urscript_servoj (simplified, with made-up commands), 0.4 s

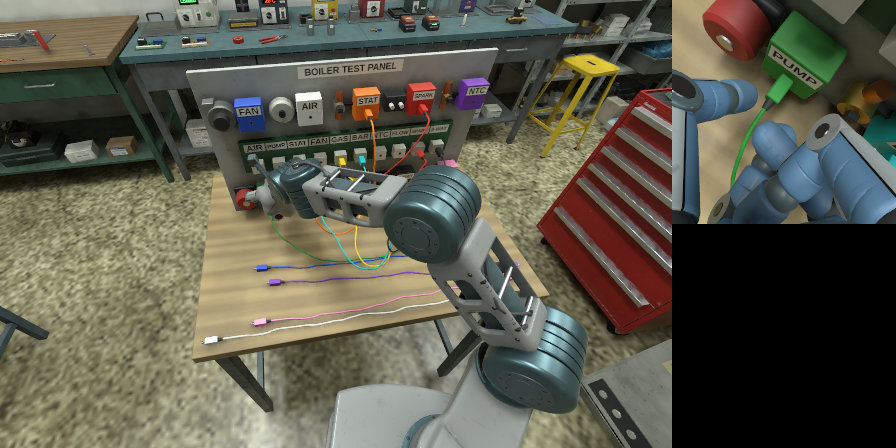R joints 31 -94 42 76 18 25 128, 564 425 111, 51 38 -77, 29 -92 -27, 5, tips 0 -39 157, -23 0 98, 0 -14 135, -1 0 151. Torso joints 589. Base. Head 9 50. Camera 17 175 697, 64 10 -76, 15 -99 0
servoj([0.5352, -1.6454, 0.7294, 1.3239, 0.3163, 0.4350, 2.2348])
rq_move(246)
set_thumb([0.000, -0.039, 0.157])
set_index([-0.023, 0.000, 0.098])
set_middle([0.000, -0.014, 0.135])
set_ring([-0.001, 0.000, 0.151])
set_torso([0.589])
set_base([0.000, 0.000, 0.0000])
set_head([0.1549, 0.8642])

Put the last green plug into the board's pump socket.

servoj([0.6279, -1.9337, 0.5173, 1.5585, 0.6395, 0.5169, 2.4563])
rq_move(239)
set_middle([0.000, -0.010, 0.140])
set_ring([0.002, 0.000, 0.149])
